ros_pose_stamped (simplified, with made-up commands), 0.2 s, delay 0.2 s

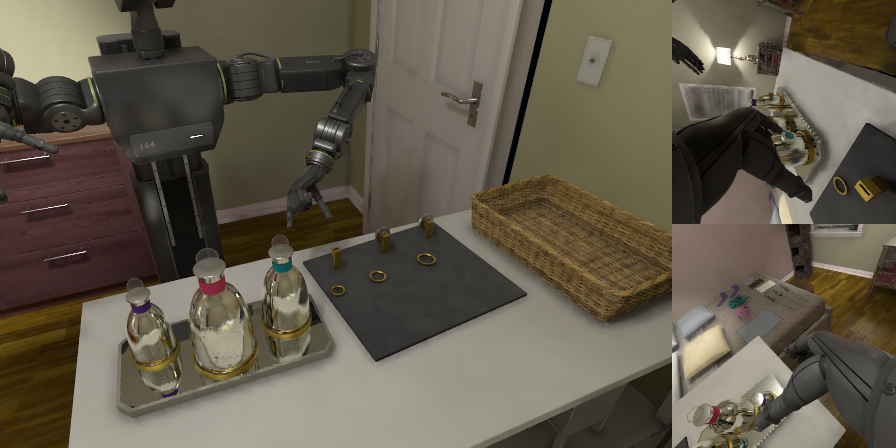R 443 -267 376, 55 57 -61, 45 -82 -37, 81, tips 13 -10 103, 18 89 104, 3 90 105, -11 90 102, -24 88 86. L 453 201 149, 61 -6 -79, 11 99 0, 55, tips 13 7 104, 13 -85 105, 5 -37 62, -9 -34 56, -18 -33 50. Base. Camera 1203 -150 673, -73 41 -55, 49 87 0
right_pose: {position: {x: 0.4426, y: -0.2665, z: 0.3763}, orientation: {x: -0.884, y: -0.145, z: -0.356, w: 0.266}}
right_gripper: {position: 0.0806}
right_thumb: {thumb_x: 0.0126, thumb_y: -0.0104, thumb_z: 0.1033}
right_index: {index_x: 0.0177, index_y: 0.0890, index_z: 0.1043}
right_middle: {middle_x: 0.0033, middle_y: 0.0896, middle_z: 0.1053}
right_ring: {ring_x: -0.0105, ring_y: 0.0899, ring_z: 0.1022}
right_little: {little_x: -0.0236, little_y: 0.0879, little_z: 0.0858}
left_pose: {position: {x: 0.4531, y: 0.2010, z: 0.1487}, orientation: {x: 0.053, y: 0.945, z: -0.016, w: 0.322}}
left_gripper: {position: 0.0550}
left_thumb: {thumb_x: 0.0127, thumb_y: 0.0067, thumb_z: 0.1044}
left_index: {index_x: 0.0126, index_y: -0.0848, index_z: 0.1051}
left_middle: {middle_x: 0.0050, middle_y: -0.0369, middle_z: 0.0620}
left_ring: {ring_x: -0.0087, ring_y: -0.0340, ring_z: 0.0556}
left_little: {little_x: -0.0183, little_y: -0.0330, little_z: 0.0498}
base: {forward: 0.0000, left: 0.0000, turn_left: 0.000}

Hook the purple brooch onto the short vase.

right_pose: {position: {x: 0.4429, y: -0.2665, z: 0.3762}, orientation: {x: -0.885, y: -0.144, z: -0.355, w: 0.265}}
left_pose: {position: {x: 0.4401, y: 0.3133, z: 0.1198}, orientation: {x: 0.028, y: 0.942, z: -0.009, w: 0.333}}
left_thumb: {thumb_x: 0.0127, thumb_y: 0.0068, thumb_z: 0.1047}
left_index: {index_x: 0.0126, index_y: -0.0849, index_z: 0.1057}
left_middle: {middle_x: 0.0050, middle_y: -0.0370, middle_z: 0.0621}
left_ring: {ring_x: -0.0087, ring_y: -0.0342, ring_z: 0.0553}
left_little: {little_x: -0.0181, little_y: -0.0330, little_z: 0.0499}
base: {forward: 0.0001, left: 0.0000, turn_left: 0.000}
